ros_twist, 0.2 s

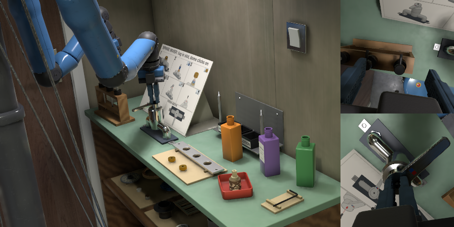R 469 98 145, 0 0 -100, -79 62 0, 11. L 444 333 239, 24 8 -97, -8 -99 -10, 94. Base. Camera -453 -1584 801, 47 81 -35, 84 -54 -10

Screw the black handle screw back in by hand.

right_twist: {linear: {x: 0.000, y: 0.000, z: 0.000}, angular: {x: 0.00, y: 0.00, z: 0.00}}
right_gripper: {position: 0.022}
left_twist: {linear: {x: 0.000, y: 0.000, z: 0.000}, angular: {x: 0.00, y: 0.00, z: 0.00}}
left_gripper: {position: 0.094}
cmd_vel: {linear: {x: 0.000, y: 0.000}, angular: {z: 0.00}}
